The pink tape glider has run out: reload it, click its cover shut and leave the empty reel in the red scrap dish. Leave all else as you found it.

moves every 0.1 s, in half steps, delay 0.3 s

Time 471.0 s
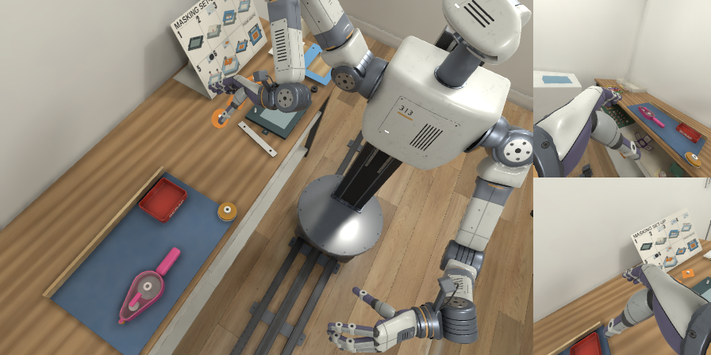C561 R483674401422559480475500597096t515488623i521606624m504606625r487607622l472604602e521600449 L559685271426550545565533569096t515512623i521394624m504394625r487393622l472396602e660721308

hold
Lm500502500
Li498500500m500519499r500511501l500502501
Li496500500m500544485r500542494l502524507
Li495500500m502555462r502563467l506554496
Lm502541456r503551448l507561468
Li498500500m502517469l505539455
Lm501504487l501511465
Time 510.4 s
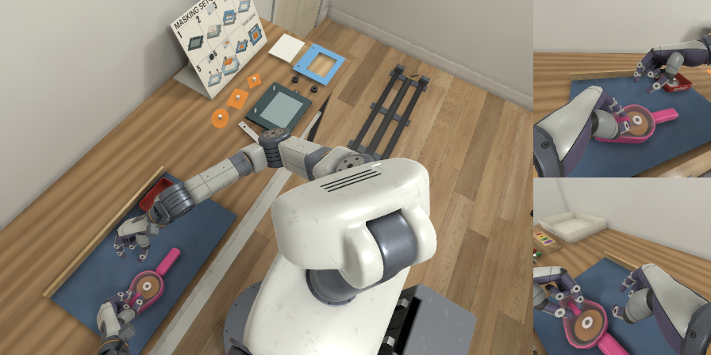C561 R429727310487581442402499521017t515525625i515570625m506543574r490540566l478539559e526697382 L434734284536573558585500447000t516463625i516441626m507455563r490457556l478458551e494713184

L500504500r500501502l501501502
L500508500
hold
hold
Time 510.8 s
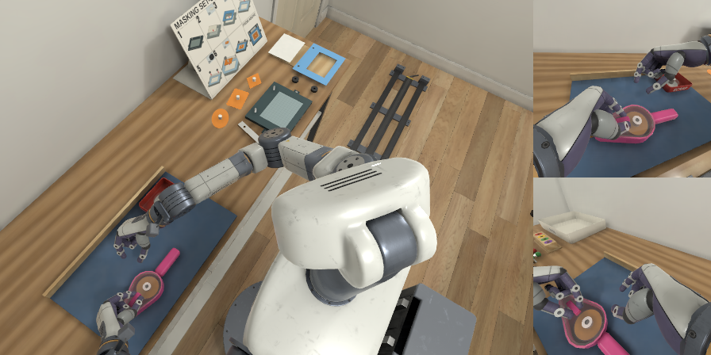C561 R429727310487581442402499521017t515525625i515570625m506543574r490540566l478539559e526697382 L434734284536573558585500447000t516463625i516440626m507455564r490458558l479459552e494713184

Lm500501501
hold
Lt501494498i501506498
Lt500498500i500502500m500499500
Lt500501500i500499500m500499499
Lt500503500i500497500
Lt500505499i499495499
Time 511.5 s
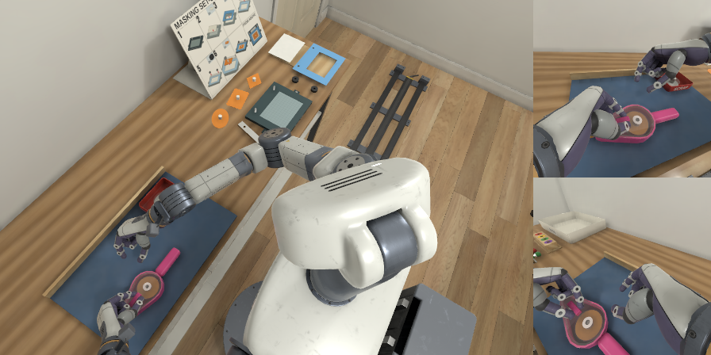C561 R429727310487581442402499521017t515525625i515570625m506543574r490540566l478539559e526697382 L434735284536573558585500447000t516463625i515440626m507456566r490458559l479459553e494713184

L500502500t500512499i499490499m500502503r500500502l500501502
L500502500t500509500i500494500m499500504r500500503l500502503
Lm499499505r500500504
R502498500 L500498500m500499504r500500502l501501503
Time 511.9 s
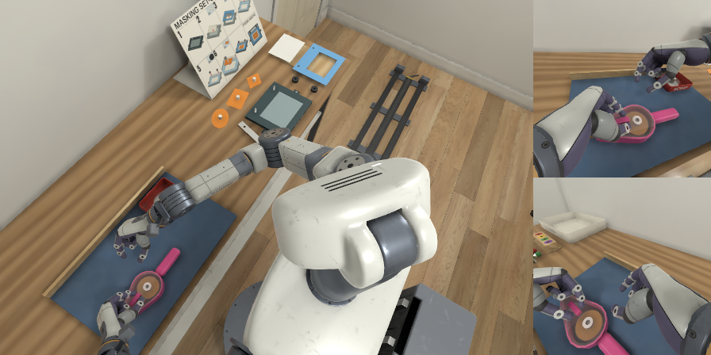C561 R429727310487581442402499521017t515525625i515570625m506543574r490540566l478539559e526697382 L434735284536573558585500447009t515469624i515434625m507456565r490458559l479460554e494713184

R516488501496500499500 L500482500i500501500r500500502l500500502
R532474504490500500500 L498464498m500500502r500500502l500500502
R549460508485500503500 L494450491505500497500m500500502
R559454510485500505500e554488536 L488444479509500494500l500500502
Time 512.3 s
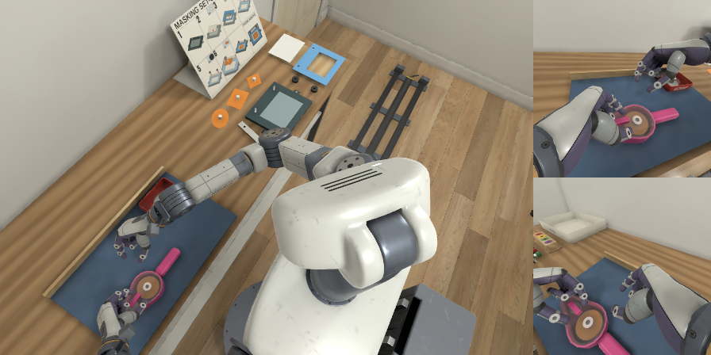C561 R430726310487580442402499521017t515525625i515570625m506543574r490540566l478539559e527696383 L434734284536573558585500447017t515475625i515431626m507455571r490458563l479461557e494713184

R554460507487498503500e547486530 L478442467512500492500m500500502r500501501
R536470503489498502500e534490521 L474446460514502491500e490480478
R518484502 L475456462514502493500m500501501
L483470474511500494500r500501501
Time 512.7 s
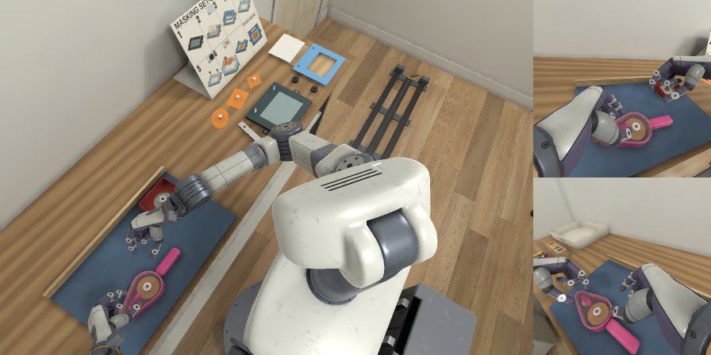C561 R441718311485574434402499521017t515525625i515570625m506543574r490540566l478539559e537695389 L432723280539568562585500447017t515475625i515431626m507456573r490458565l478461559e490710180

L492484488
hold
L500500500
hold
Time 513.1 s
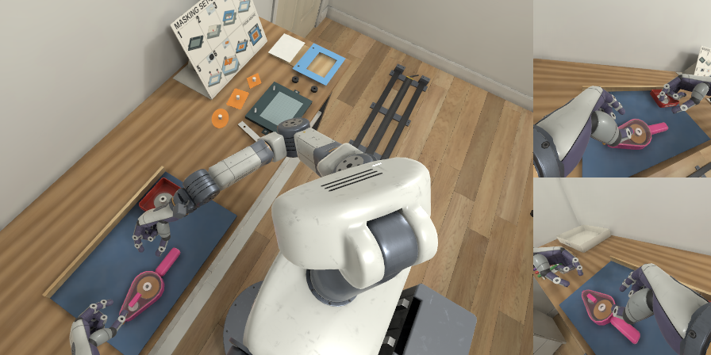C561 R443715311485572432402499521017t515525625i515570625m506543574r490540566l478539559e540694390 L428715274542561567585500447016t515475625i515431626m507456574r490460566l478461560e490708177

hold
hold
hold
hold
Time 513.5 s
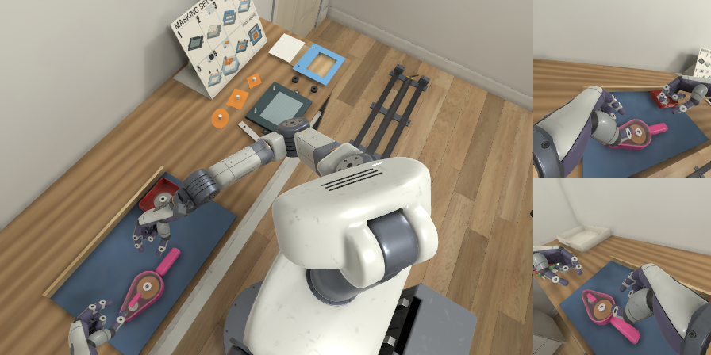C561 R443715311485572432402499520017t515525625i515570625m506543574r490540566l478539559e540694390 L428715274542562567585500447016t515475625i515431626m507457574r490460566l478461560e490708177

hold
hold
hold
hold
